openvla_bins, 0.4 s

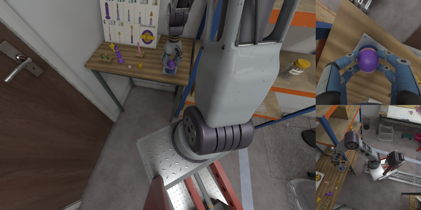R 79 -258 657, 0 46 89, -92 35 -18, 37, tips 19 -27 146, 18 27 146, -18 26 145, -18 -26 145. Base. Head -25 62. Camera 1314, 0 -47 -88

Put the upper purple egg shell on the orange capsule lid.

128 125 123 128 128 128 25 128 123 129 127 135 130 127 134 130 127 121 131 128 128 128 128 128
